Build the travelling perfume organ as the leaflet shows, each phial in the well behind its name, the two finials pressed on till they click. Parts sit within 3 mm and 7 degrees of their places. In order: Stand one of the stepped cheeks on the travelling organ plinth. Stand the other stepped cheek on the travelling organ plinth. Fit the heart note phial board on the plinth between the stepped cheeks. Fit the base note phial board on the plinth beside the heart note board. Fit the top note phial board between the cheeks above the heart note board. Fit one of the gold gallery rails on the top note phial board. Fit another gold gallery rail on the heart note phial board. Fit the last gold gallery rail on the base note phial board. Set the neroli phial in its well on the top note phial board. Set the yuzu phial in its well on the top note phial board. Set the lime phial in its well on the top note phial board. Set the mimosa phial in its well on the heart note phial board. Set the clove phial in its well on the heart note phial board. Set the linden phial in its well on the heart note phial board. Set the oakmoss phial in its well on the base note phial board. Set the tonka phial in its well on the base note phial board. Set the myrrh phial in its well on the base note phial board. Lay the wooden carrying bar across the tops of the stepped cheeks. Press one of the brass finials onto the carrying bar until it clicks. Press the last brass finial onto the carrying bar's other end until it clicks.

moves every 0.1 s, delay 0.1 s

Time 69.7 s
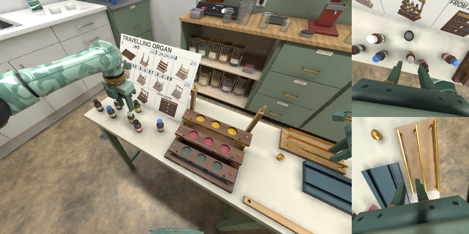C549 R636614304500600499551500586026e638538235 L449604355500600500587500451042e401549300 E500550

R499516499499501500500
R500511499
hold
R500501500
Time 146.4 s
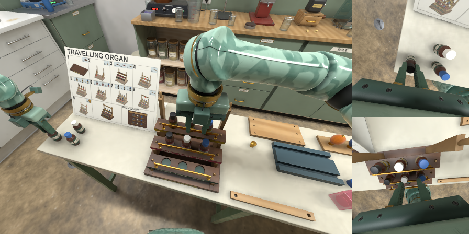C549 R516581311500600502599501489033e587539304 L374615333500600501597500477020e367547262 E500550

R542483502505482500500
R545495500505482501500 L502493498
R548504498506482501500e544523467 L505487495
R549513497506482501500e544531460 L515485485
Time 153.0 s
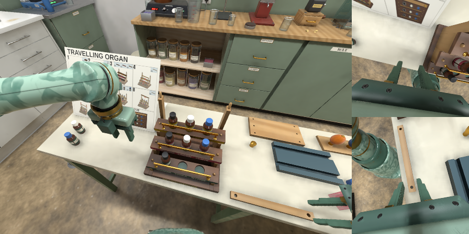C549 R596618264454588512525500597033e632514211 L455597316499600501597501477043e387545291 E500550

L453505522500500500500
L452505522
L452504522500500500500
L452503521
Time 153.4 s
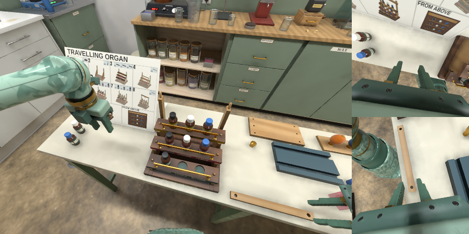C549 R596618264454588512525500597033e632514211 L434599326500600501597500477043e377546280 E500550

L452502521
L452502520
L452502519
L455503517
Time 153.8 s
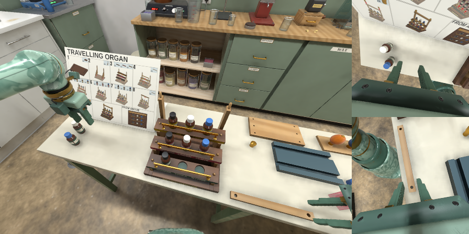C549 R596618264455588512525500597033e632514211 L413601335500600500597500477043e373546274 E500550

L461504515
L472505511
L485506507
L494505504
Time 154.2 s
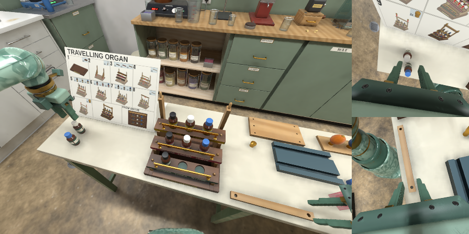C549 R596617264455588512525500597033e632514211 L397603341500600500597500477043e372547273 E500550

L498503501
L499501500500500500500
hold
L501499500
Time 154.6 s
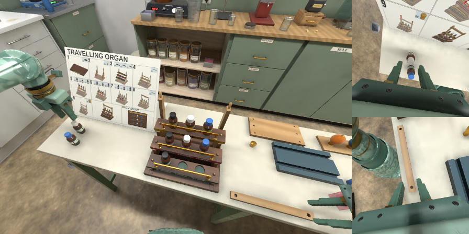C549 R596618264455588512525500597033e632514211 L394604342500600500597500477043e373548273 E500550

hold
hold
hold
L500506499
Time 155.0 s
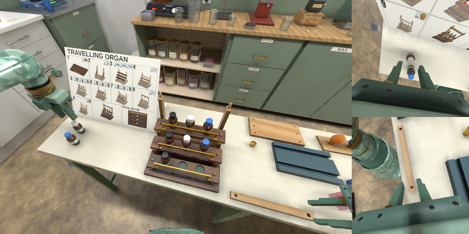C549 R596618264455588512525500597033e632514212 L395604343500600500597500477043e373548273 E500550

L501513499
L501519500
L501522500
L500518500
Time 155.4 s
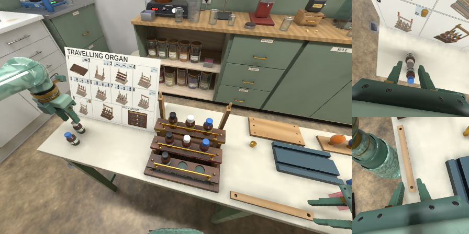C549 R596618264455588512525500597033e632514212 L395611343500600500597500476043e373550273 E500550

L500512499
L500506500
hold
hold
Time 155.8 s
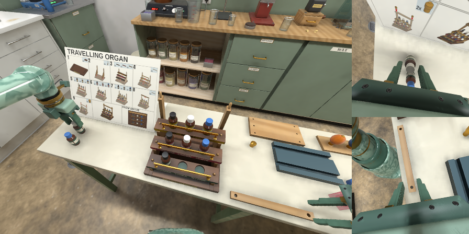C549 R596617264455588512525500597033e632514212 L395615343500600500597500477043e374552273 E500550

L500499499500500500460
L500499499500500500460
L500499500500500500475
hold
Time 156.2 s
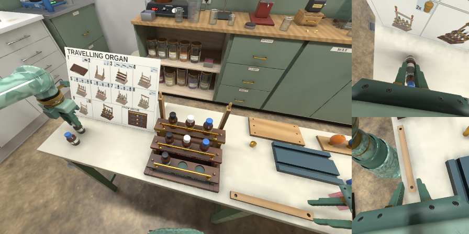C549 R596618264455588512525500597033e632514212 L395615343500600500597500477020e374552273 E500550

L501498500
L502493499
L505487497
L518484491
L532483485
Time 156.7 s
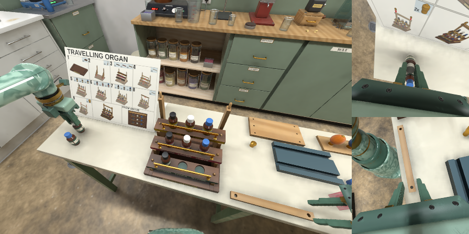C549 R596617264455588512525500597033e632514211 L396613342500600500597500476020e373551273 E500550

L543484481
L548485479
L549485477
L548484476
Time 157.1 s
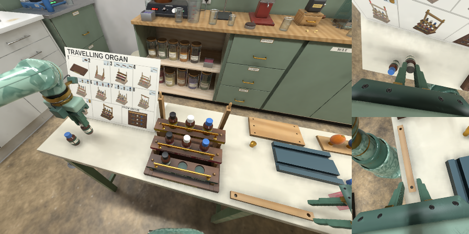C549 R596618264455588512525500597033e632514212 L413606335500600501597501477020e373549274 E500550

L547483475
L547482473
L545480472499500500500
L544479472
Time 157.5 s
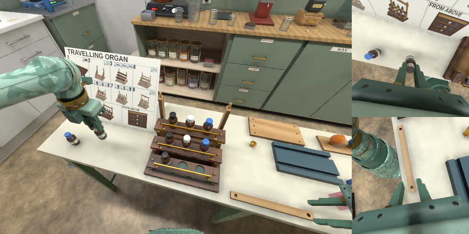C549 R596618264455588512525500597033e632514212 L433599324500600501597500477020e376546279 E500550

L544479472
L545480473
L548482476
L550485479
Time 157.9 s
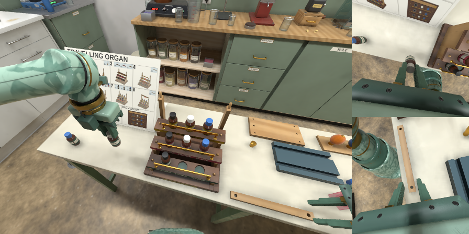C549 R596618264455588512525500597033e632514212 L452590312499600501597501477020e384540288 E500550

L552488482
L553490484e549490530
L554492487
L554495489
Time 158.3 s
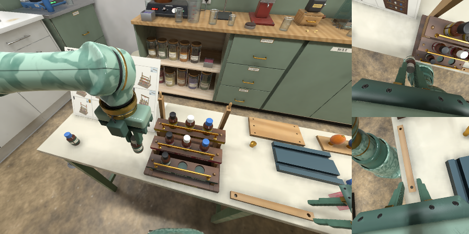C549 R596617264455588511525500597033e632514211 L474585304499600500597501477020e402533301 E500550

L554499491
L552505491e553502513
L543514492e543512509
L531521494
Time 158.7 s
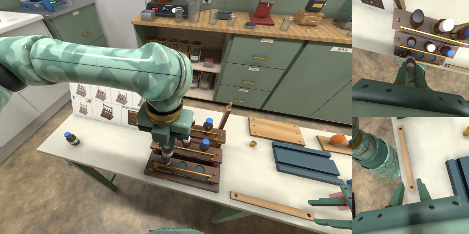C549 R596617264455588512525500597033e632514211 L496585299499600500597501477020e425530309 E500550

L517519497
R499499500 L507513499
L502507500
L500503500
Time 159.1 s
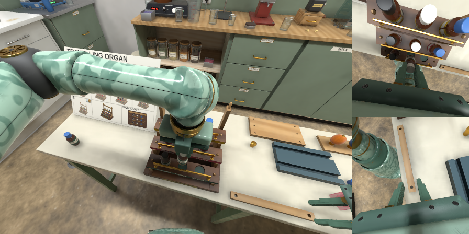C549 R596617264455588512525500597033e632514211 L505592297499600500597501477020e434536310 E500550

L500501500
hold
hold
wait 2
L500508499
